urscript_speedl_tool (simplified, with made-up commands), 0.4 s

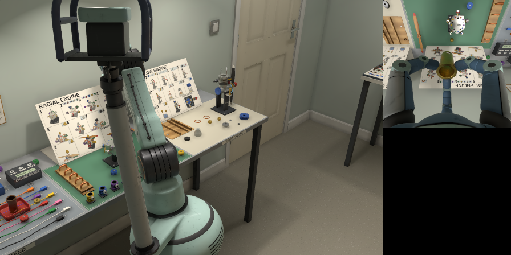R -352 694 1704, -1 100 0, -96 -1 -26, 32, tips 0 -25 132, 20 12 132, -21 11 132. Base. Camera 1871, 1 48 88, 100 -2 0

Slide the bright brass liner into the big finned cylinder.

speedl(in_tool([-0.014, -0.011, 0.001, 0.01, 0.00, 0.00]), a=5)
rq_move(224)
set_thumb([0.000, 0.000, 0.000])
set_index([0.000, 0.000, 0.000])
set_middle([0.000, 0.000, 0.000])
set_base([0.000, 0.000, 0.000])
